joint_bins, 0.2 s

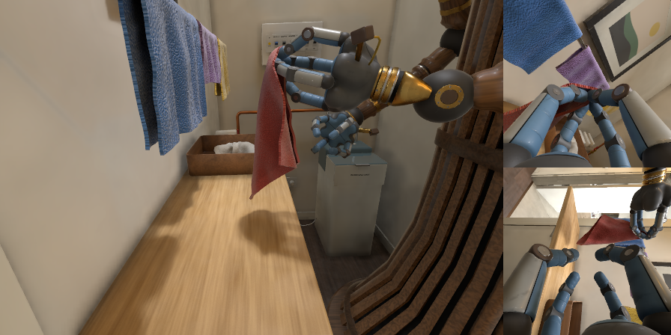R joints -18 -39 17 94 117 -61 -81, 328 -123 986, 57 82 -9, 62 -36 70, 46, tips 0 -33 179, 33 0 179, 0 33 179, -33 0 179. L joints -29 -38 7 117 -1 23 -165, 487 94 1210, 88 -42 21, -12 25 96, 4, tips 0 13 175, 12 1 174, -4 -11 174, -15 0 177. Torso joints 667. Base. Camera 534 632 1202, 3 -93 -36, -100 -2 -3

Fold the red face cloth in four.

128 128 128 128 128 128 128 60 128 128 128 128 128 128 128 128 128 128 128 128 128 128 128 128 128 128 128 0 128 128 128 128 128 128 128 128 128 128 128 128 128 128 128 128
